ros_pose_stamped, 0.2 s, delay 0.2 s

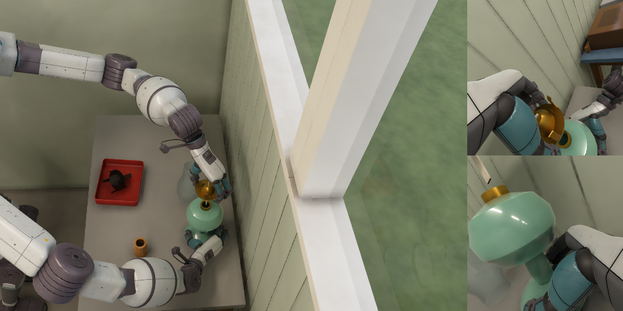R 808 -116 771, -18 85 -49, 95 28 14, 81, tips 30 8 154, 30 104 155, 9 116 154. L 810 -115 1029, 1 0 -100, -78 62 -1, 73, tips 21 -11 153, 30 -106 154, 5 -102 154. Base. Camera 716 -1026 2292, 11 64 -76, 99 -5 10
right_pose: {position: {x: 0.8080, y: -0.1155, z: 0.7710}, orientation: {x: -0.486, y: -0.713, z: -0.350, w: 0.364}}
right_gripper: {position: 0.0811}
right_thumb: {thumb_x: 0.0297, thumb_y: 0.0083, thumb_z: 0.1535}
right_index: {index_x: 0.0298, index_y: 0.1040, index_z: 0.1545}
right_middle: {middle_x: 0.0091, middle_y: 0.1158, middle_z: 0.1541}
left_pose: {position: {x: 0.8101, y: -0.1154, z: 1.0289}, orientation: {x: -0.436, y: 0.900, z: -0.003, w: 0.002}}
left_gripper: {position: 0.0728}
left_thumb: {thumb_x: 0.0214, thumb_y: -0.0108, thumb_z: 0.1532}
left_index: {index_x: 0.0302, index_y: -0.1058, index_z: 0.1543}
left_middle: {middle_x: 0.0054, middle_y: -0.1021, middle_z: 0.1542}
base: {forward: 0.0000, left: 0.0000, turn_left: 0.000}

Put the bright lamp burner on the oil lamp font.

right_pose: {position: {x: 0.8070, y: -0.1162, z: 0.7612}, orientation: {x: -0.491, y: -0.713, z: -0.344, w: 0.365}}
right_gripper: {position: 0.0665}
right_thumb: {thumb_x: 0.0217, thumb_y: 0.0126, thumb_z: 0.1535}
right_index: {index_x: 0.0299, index_y: 0.1037, index_z: 0.1545}
right_middle: {middle_x: 0.0059, middle_y: 0.1091, middle_z: 0.1544}
left_pose: {position: {x: 0.8112, y: -0.1137, z: 0.9881}, orientation: {x: -0.436, y: 0.900, z: -0.002, w: 0.001}}
left_gripper: {position: 0.0579}
left_thumb: {thumb_x: 0.0221, thumb_y: -0.0256, thumb_z: 0.1524}
left_index: {index_x: 0.0299, index_y: -0.0957, index_z: 0.1538}
left_middle: {middle_x: 0.0056, middle_y: -0.0964, middle_z: 0.1533}
base: {forward: -0.0001, left: 0.0000, turn_left: 0.000}
